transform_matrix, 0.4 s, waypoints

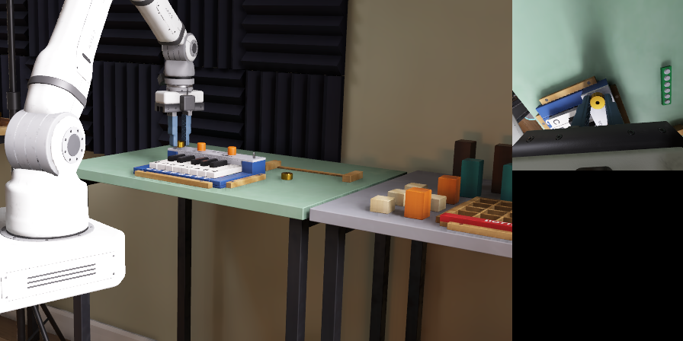R 525 239 843, 0 -1 -100, 100 -6 0, 23. Base. Camera -552 -1255 1119, 65 73 -18, 75 -66 3
matrix: 0.060 0.998 -0.002 0.525 0.998 -0.060 -0.007 0.239 -0.007 -0.001 -1.000 0.843; gripper: 0.023
base: 0.000 0.000 0.000

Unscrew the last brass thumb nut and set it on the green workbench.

matrix: -0.794 0.608 -0.011 0.525 0.608 0.794 -0.005 0.239 0.005 -0.010 -1.000 0.843; gripper: 0.014
